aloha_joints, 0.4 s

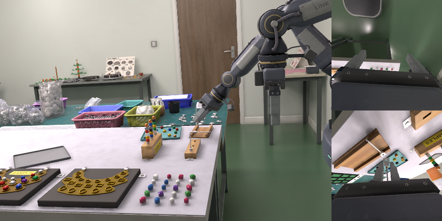R joints -17 45 -28 95 17 1 9, 652 -230 932, 67 -2 -74, 37 87 31, 16. L joints -6 0 -14 105 -21 73 -2, 363 329 1080, 0 0 -100, 0 100 0, 110. Torso joints 525. Base. Camera 408 1239 1297, 25 -95 -21, -97 -23 -8
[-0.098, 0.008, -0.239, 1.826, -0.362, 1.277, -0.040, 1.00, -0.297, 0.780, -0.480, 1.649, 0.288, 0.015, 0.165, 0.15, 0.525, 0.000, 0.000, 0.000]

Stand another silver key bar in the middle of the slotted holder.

[-0.098, 0.008, -0.239, 1.825, -0.361, 1.276, -0.041, 1.00, -0.577, 0.906, -0.607, 1.702, 0.295, -0.111, 0.150, 0.00, 0.525, 0.000, 0.000, 0.000]
